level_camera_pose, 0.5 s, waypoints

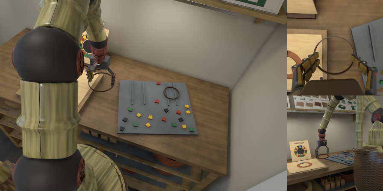R -143 812 760, 1 100 2, 97 0 -23, 114. Base. Camera 1768, 9 76 64, 99 -11 0
R464703440501600502597500477114 B500500500

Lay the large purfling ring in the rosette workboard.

R425703442500600503596501472115
